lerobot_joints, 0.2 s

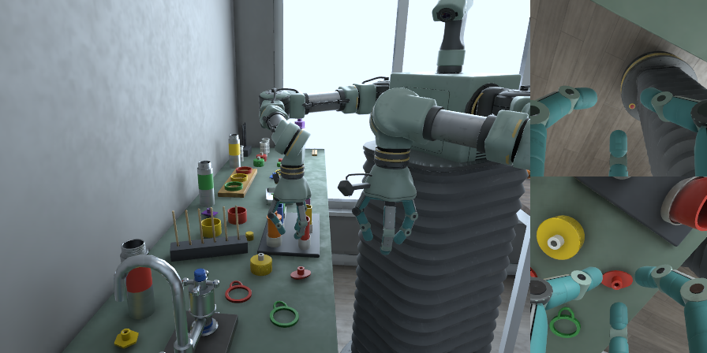R joints 88 17 -100 98 -122 97 80, 471 -32 114, -1 -1 -100, -88 47 1, 35, tips 0 -26 146, 22 13 147, -22 13 146. L joints 90 54 -84 121 -126 117 -37, 419 251 210, 0 0 -100, 42 -91 0, 46, tips 0 31 146, 27 -16 146, -27 -16 146. Torso joints 413. Base. Camera 868 748 546, -36 -88 -31, -92 39 -2
{"right_j1.pos": 88.5, "right_j2.pos": 17.3, "right_j3.pos": -99.8, "right_j4.pos": 98.1, "right_j5.pos": -121.8, "right_j6.pos": 96.5, "right_j7.pos": 80.0, "right_grip.pos": 25, "right_thumb_x.pos": 0.0, "right_thumb_y.pos": -25.8, "right_thumb_z.pos": 146.3, "right_index_x.pos": 22.4, "right_index_y.pos": 12.8, "right_index_z.pos": 146.9, "right_middle_x.pos": -22.1, "right_middle_y.pos": 12.8, "right_middle_z.pos": 146.5, "left_j1.pos": 90.5, "left_j2.pos": 53.8, "left_j3.pos": -84.2, "left_j4.pos": 121.5, "left_j5.pos": -126.3, "left_j6.pos": 117.1, "left_j7.pos": -36.8, "left_grip.pos": 33, "left_thumb_x.pos": 0.0, "left_thumb_y.pos": 31.3, "left_thumb_z.pos": 146.5, "left_index_x.pos": 27.0, "left_index_y.pos": -15.6, "left_index_z.pos": 146.3, "left_middle_x.pos": -27.0, "left_middle_y.pos": -15.8, "left_middle_z.pos": 146.4, "t1.pos": 412.5, "forward.pos": 0.0, "left.pos": 0.0, "turn_left.pos": 0.0}

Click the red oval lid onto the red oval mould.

{"right_j1.pos": 84.9, "right_j2.pos": 10.4, "right_j3.pos": -100.8, "right_j4.pos": 92.0, "right_j5.pos": -123.6, "right_j6.pos": 94.0, "right_j7.pos": 79.6, "right_grip.pos": 25, "right_thumb_x.pos": 0.0, "right_thumb_y.pos": -25.5, "right_thumb_z.pos": 146.4, "right_index_x.pos": 22.3, "right_index_y.pos": 12.7, "right_index_z.pos": 146.9, "right_middle_x.pos": -22.4, "right_middle_y.pos": 13.2, "right_middle_z.pos": 146.4, "left_j1.pos": 90.5, "left_j2.pos": 53.8, "left_j3.pos": -84.1, "left_j4.pos": 121.5, "left_j5.pos": -126.3, "left_j6.pos": 117.1, "left_j7.pos": -36.7, "left_grip.pos": 32, "left_thumb_x.pos": 0.0, "left_thumb_y.pos": 30.7, "left_thumb_z.pos": 146.4, "left_index_x.pos": 27.0, "left_index_y.pos": -15.7, "left_index_z.pos": 146.3, "left_middle_x.pos": -27.0, "left_middle_y.pos": -16.0, "left_middle_z.pos": 146.3, "t1.pos": 412.6, "forward.pos": 0.0, "left.pos": 0.0, "turn_left.pos": 0.0}
